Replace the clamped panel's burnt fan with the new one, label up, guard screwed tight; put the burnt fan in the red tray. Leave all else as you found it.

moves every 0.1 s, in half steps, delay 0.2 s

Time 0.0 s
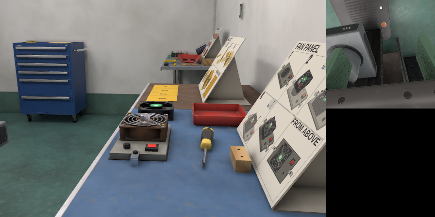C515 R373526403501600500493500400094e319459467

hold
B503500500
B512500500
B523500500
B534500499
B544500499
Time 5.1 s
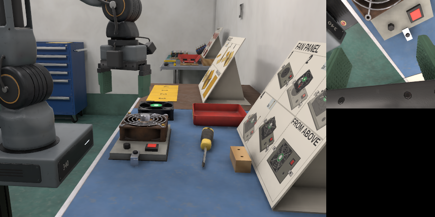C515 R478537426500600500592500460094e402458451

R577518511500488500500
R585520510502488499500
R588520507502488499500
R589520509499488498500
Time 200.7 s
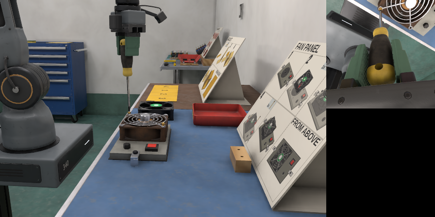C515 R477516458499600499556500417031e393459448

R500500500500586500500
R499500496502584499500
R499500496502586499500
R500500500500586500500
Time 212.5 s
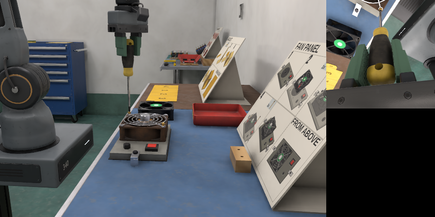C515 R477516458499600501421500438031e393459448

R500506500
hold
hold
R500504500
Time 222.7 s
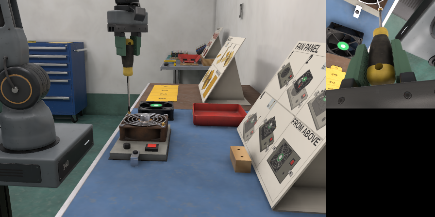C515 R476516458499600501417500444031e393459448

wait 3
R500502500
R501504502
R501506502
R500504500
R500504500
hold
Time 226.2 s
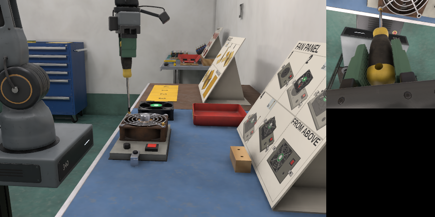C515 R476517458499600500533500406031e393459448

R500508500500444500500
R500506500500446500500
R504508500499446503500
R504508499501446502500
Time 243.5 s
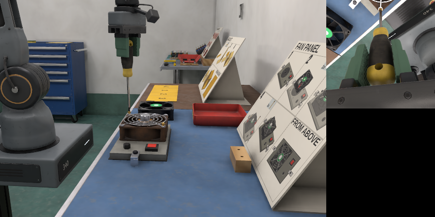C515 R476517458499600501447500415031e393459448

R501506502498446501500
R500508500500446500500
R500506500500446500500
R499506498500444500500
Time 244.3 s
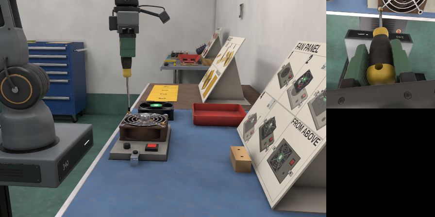C515 R476517458500600500524500403031e393459448

R502506499501446502500
R499508498500446500500
R501508502498444501500
R500506500500444500500
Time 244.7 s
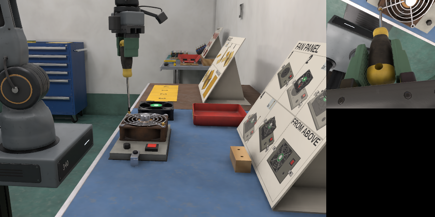C515 R477517458499600500560500420031e393459448

R502506499501446502500
R500508500500446500500
R500508500500444500500
R500506500500444500500
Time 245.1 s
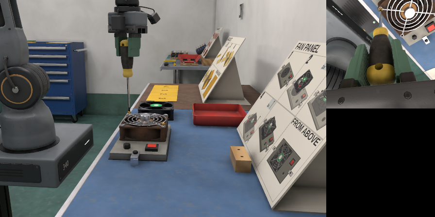C515 R477517458499600499586500449031e393459448

R500506500500446500500
R500508500500446500500
R500508500500446500500
R502508499501446502500
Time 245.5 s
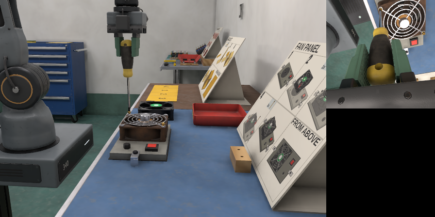C515 R476517459500600499599500488031e393459448

R500506500500446500500
R500508500500444500500
R500508500500444500500
R502502499501460502500
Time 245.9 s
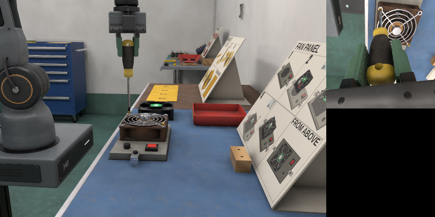C515 R476517459500600499596500527031e392459448

R498498501500486500500
R500496500500502500500
R500496500500508500500
R502498499501508502500
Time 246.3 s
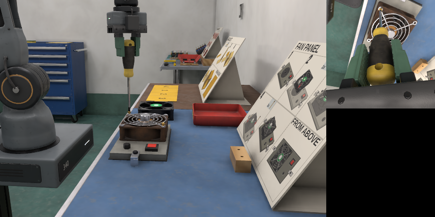C515 R476517459501600499588500547031e392459448

hold
R500496500
R500494500
hold
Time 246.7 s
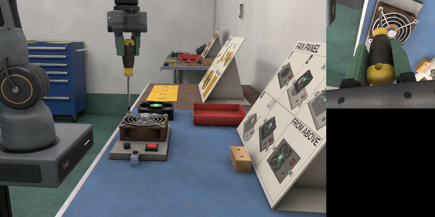C515 R476516459500600499590500544031e392459448

hold
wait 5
R502500499500520500500
R500500500500554500500
R500500500500576500500
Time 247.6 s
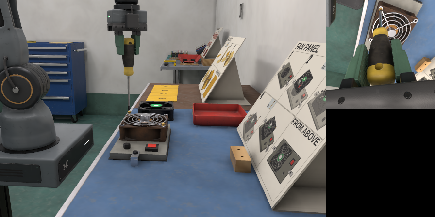C515 R476516459500600499590500544031e392459448

R500500500500584500500
R500500500500586500500
R499500498500586500500
R499500498500586500500
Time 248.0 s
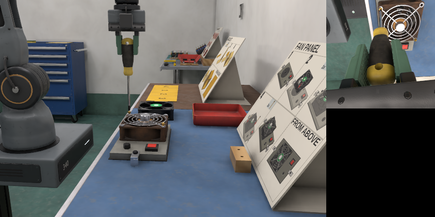C515 R477516459500600499600500496031e393459448

R500500500500586500500
R501498502500586500500
R499498503500586500500
R498498501500588500500
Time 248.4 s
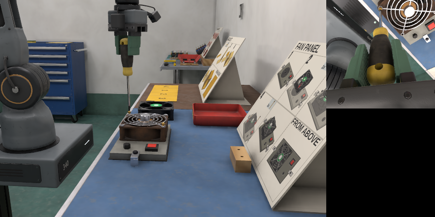C515 R477516458499600500578500437031e393459448

R500500500500586500500
R501500502500586500500
R501500502500586500500
R500498500500586500500
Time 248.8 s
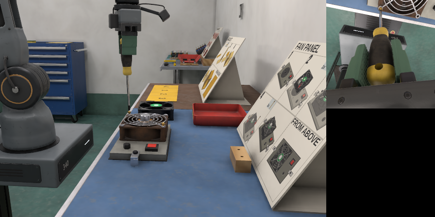C515 R476516458499600500524500403031e393459448

R500498500500588500500
R500500500500586500500
R500500500500586500500
R502500499500586500500
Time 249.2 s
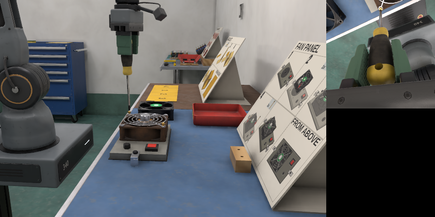C515 R476515458499600500461500408031e393459448

R502500499500586500500
R502500499500568500500
R500498500500532500500
hold
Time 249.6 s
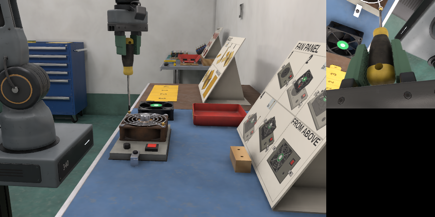C515 R476516458499600501414500450031e393459448

hold
hold
R500500500500500500500
hold
hold
R499500498
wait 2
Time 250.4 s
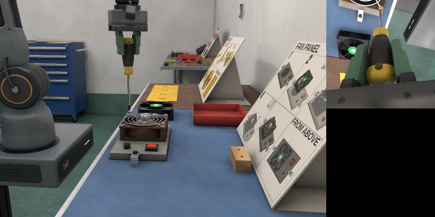C515 R476516458500600501407500462031e393459448

R500498500
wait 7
R498502501
R498504501
R500504500
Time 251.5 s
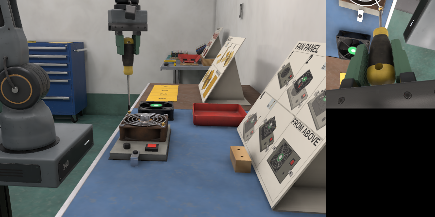C515 R476515458500600501407500462031e393459448

R502504499
R499504498
R499504498
R500506500
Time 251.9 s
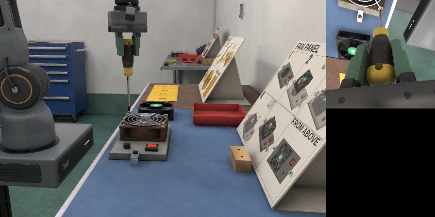C515 R476516458500600501407500462031e393459448

hold
R500504500
hold
hold
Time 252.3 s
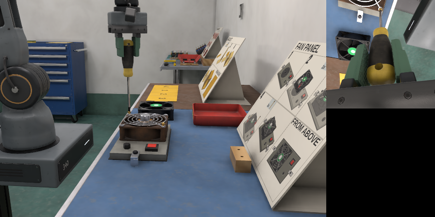C515 R476517458500600501407500462031e393459448

R500504500
R500506500
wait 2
R499508498500488500500
R499508498500468500500
R501508502498452501500
R501506502498446501500
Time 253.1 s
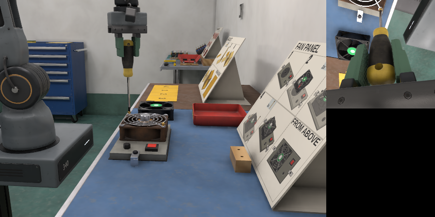C515 R476517458500600501409500459031e393459448

R499506498500446500500
R497508499500446500500
R499508498500446500500
R503506501499446503500
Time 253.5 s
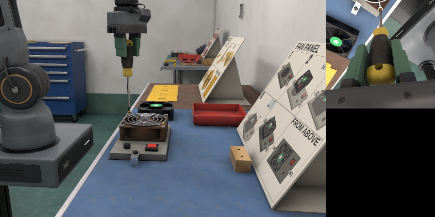C515 R476517458500600501430500429031e393459448

R503506501499444503500
R499508498500444500500
R499508498500446500500
R499506498500446500500
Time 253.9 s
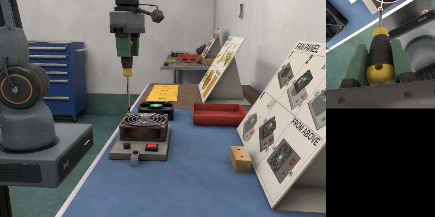C515 R476517458499600500463500407031e393459448

R501506502498446501500
R499506498500446500500
R499508498500444500500
R499508498500444500500
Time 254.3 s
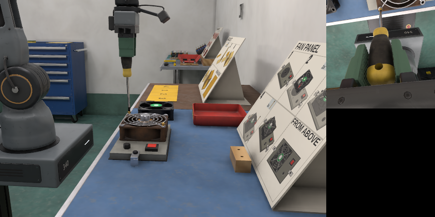C515 R476517458499600500502500400031e393459448

R501506502498446501500
R501506502498446501500
R501508502498446501500
R499508498500446500500
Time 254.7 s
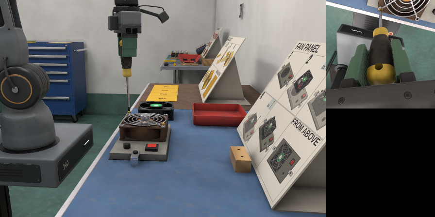C515 R476517458500600500541500409031e393459448

R501506497501446502500
R501508497501444502500
R499508498500446500500
R500506500500446500500
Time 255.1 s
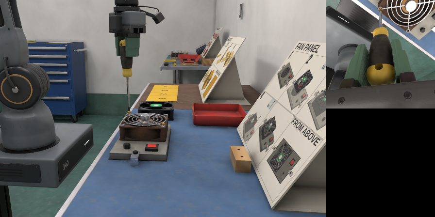C515 R476517458500600500573500432031e393459448

R501508502498446501500
R501508502498444501500
R500506500500446500500
R502506499501446502500
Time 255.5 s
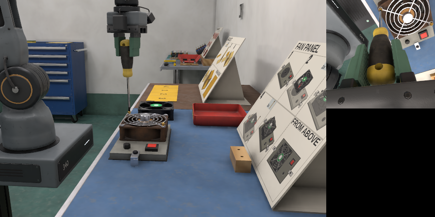C515 R476517458500600499594500466031e393459448

R502508499501446502500
R500508500500446500500
R500508500500446500500
R500506500500446500500
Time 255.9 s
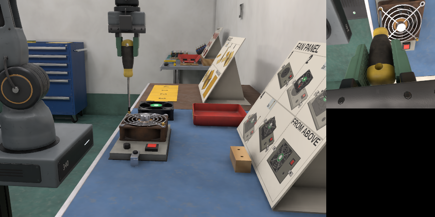C515 R476517459500600499600500506031e393459448

R500502500500458500500
R500498500500484500500
R500496500500502500500
R500498500500508500500
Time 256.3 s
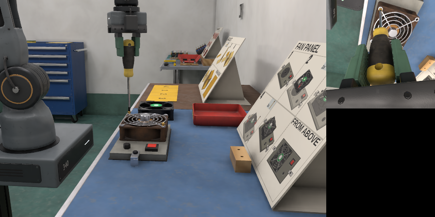C515 R476517459500600499591500541031e392459448

R500498500500508500500
R500496500
R500494500
hold
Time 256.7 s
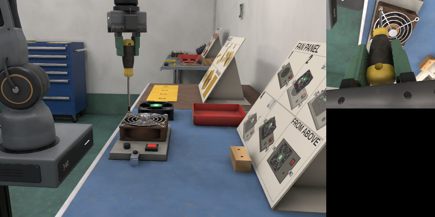C515 R476516459500600499593500538031e392459448

R500496500
hold
hold
hold
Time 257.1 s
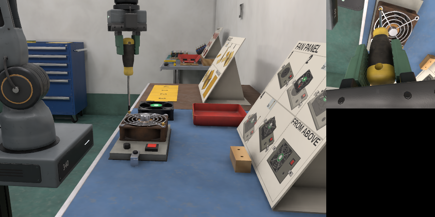C515 R476515459500600499593500537031e392459448

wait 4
R500498500500520500500
R499498498500554500500
R499500498500578500500
R499500498500584500500
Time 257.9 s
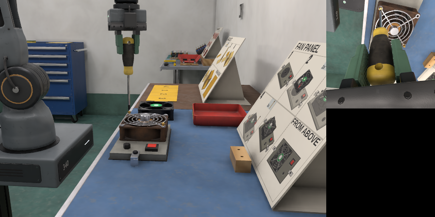C515 R476515459500600499596500527031e392459448

R500500500500584500500
R500498500500584500500
R500500500500586500500
R500500500500586500500
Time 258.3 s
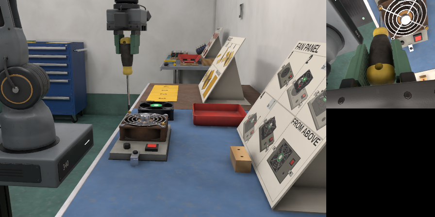C515 R476515458500600499594500466031e392459448

R500500500500586500500
R500500500500586500500
R501500502500586500500
R501500502500586500500
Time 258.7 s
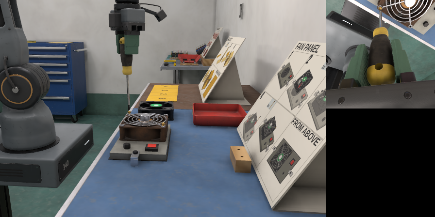C515 R476515458499600499555500416031e393459448

R501500502500586500500
R500500500500586500500
R500500500500586500500
R500498500500586500500
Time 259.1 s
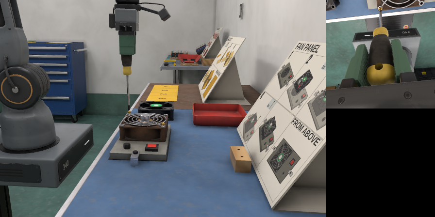C515 R476515458499600500494500400031e393459448

R500498500500586500500
R500500500500586500500
R497500503499586498500
R499500503499586498500
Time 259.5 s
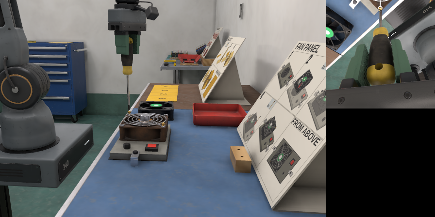C515 R476515458499600500435500424031e393459448

R500498500500566500500
R500500500500532500500
R500500500500508500500
hold
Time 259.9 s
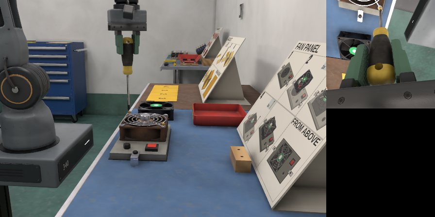C515 R476515458500600501405500468031e392459448

hold
hold
hold
hold
hold
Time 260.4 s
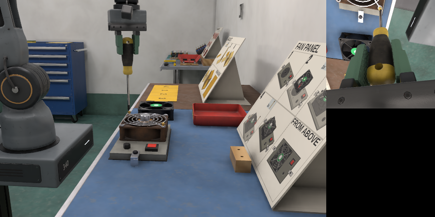C515 R476515458500600501405500469031e392459448

R502498499
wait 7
R501502497
hold
R500504500
R500504500
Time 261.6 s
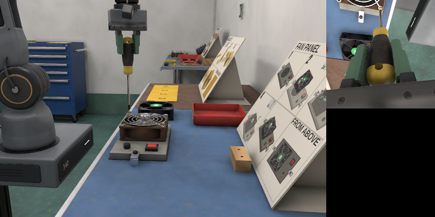C515 R476515458500600501405500469031e393459448

R500504500
R500504500
R498504501
R498506501
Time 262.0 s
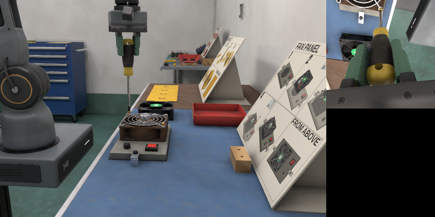C515 R476516458500600501405500469031e393459448

R500506500500502500500
R500504500
hold
hold
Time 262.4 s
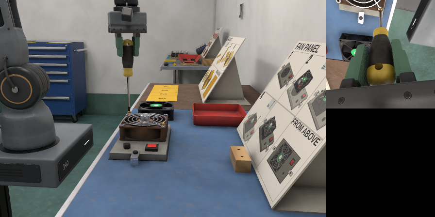C515 R476517458500600501405500469031e393459448

R500504500
R500506500
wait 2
R498508501500488500500
R498508501500466500500
R502508499501450502500
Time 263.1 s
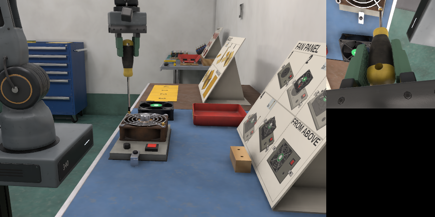C515 R476517458500600501405500469031e392459448

R502506499501446502500
R502506499501446502500
R498508501500446500500
R500508500500446500500
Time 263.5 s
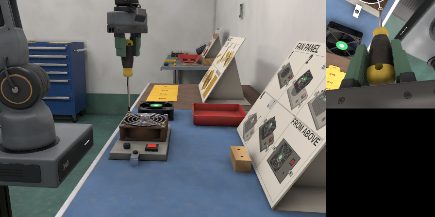C515 R476517458500600501422500438031e393459448

R498506501500446500500
R502506499501444502500
R502506499501444502500
R500508500500446500500
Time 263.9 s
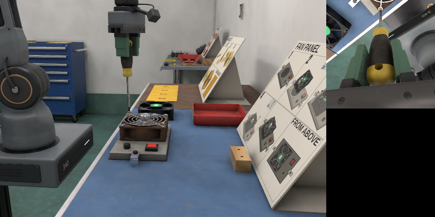C515 R476517458500600500452500412031e393459448

R500506500500446500500
R500506500500446500500
R500508500500446500500
R500506500500444500500
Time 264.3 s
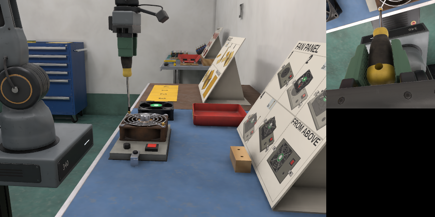C515 R476517458499600500490500401031e393459448

R500506500500444500500
R500508500500446500500
R500508500500446500500
R502506499501446502500
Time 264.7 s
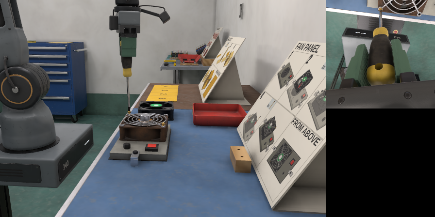C515 R476517458499600500530500405031e393459448

R502506499501446502500
R500506500500446500500
R500508500500444500500
R500508500500446500500
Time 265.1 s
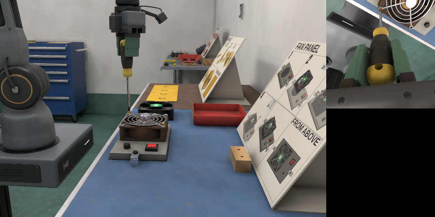C515 R477517458499600499565500424031e393459448

R500506500500446500500
R500506500500444500500
R500508500500446500500
R500508500500446500500
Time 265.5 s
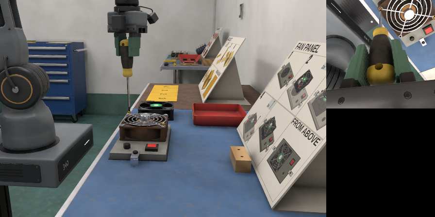C515 R476517458500600499589500455031e393459448

R500506500500444500500
R502506499501446502500
R500508500500446500500
R500508500500446500500
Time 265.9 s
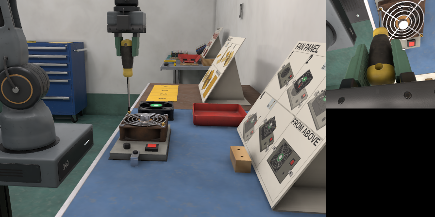C515 R476517459500600499600500494031e393459448

R500506500500444500500
R502502499501460502500
R498498501500484500500
R500496500500502500500
